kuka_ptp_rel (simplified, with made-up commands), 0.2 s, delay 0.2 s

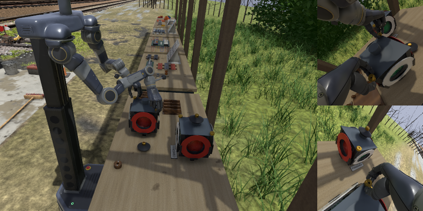R joints -8 42 -41 67 -11 -108 98, 537 -73 212, 1 1 -100, 47 -88 0, 19, tips 14 30 124, 24 65 126, 6 63 126, -10 43 56, -22 42 51. L joints 68 30 -114 120 1 -79 47, 380 83 213, 0 0 -100, -99 17 0, 22, tips 15 -28 124, 24 -66 126, 7 -66 125, -10 -40 66, -22 -39 59. Torso joints 820. Base. Camera 553 -1158 841, 0 87 -48, 100 3 5

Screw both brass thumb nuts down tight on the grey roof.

R: GRIP(30.1)
R: SET_thumb({thumb_x 0.3, thumb_y -3.7, thumb_z 0.1})
R: SET_index({index_x 0.1, index_y 4.4, index_z 0.2})
R: SET_middle({middle_x -0.1, middle_y 5.4, middle_z 0.1})
R: SET_ring({ring_x 0.1, ring_y -1.2, ring_z 2.1})
L: PTP_REL {A1 -0.07, A2 -0.05, A3 0.06, A4 -0.02, A5 -0.02, A6 -0.03, A7 -0.02}
L: GRIP(6.6)
L: SET_thumb({thumb_x 0.2, thumb_y -2.4, thumb_z -1.5})
L: SET_index({index_x -0.9, index_y 2.9, index_z -1.4})
L: SET_middle({middle_x 0.8, middle_y 2.9, middle_z -1.6})
L: SET_ring({ring_x 0.0, ring_y 0.0, ring_z -2.3})
